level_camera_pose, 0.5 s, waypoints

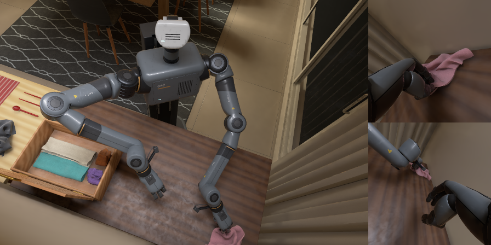R -41 1079 216, 3 100 2, 59 -1 -81, 34, tips 16 22 123, 26 72 124, 6 72 124, -15 72 121. L 275 1231 52, 13 97 -18, -57 23 79, 0, tips 18 -43 121, 25 -60 125, 6 -59 124, -13 -54 121. Base. Camera 2074, 7 89 45, 100 -8 0
R490770304503600502559499419034t500500500i500500500m500500500r500500500 L569808263513597482443523579000t500500500i500500500m500500500r500500500 B500500500

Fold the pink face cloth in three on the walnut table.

R488769304513599507554499416033 L567792265513597482443522579000t503478489i498519492m500508496r500501500
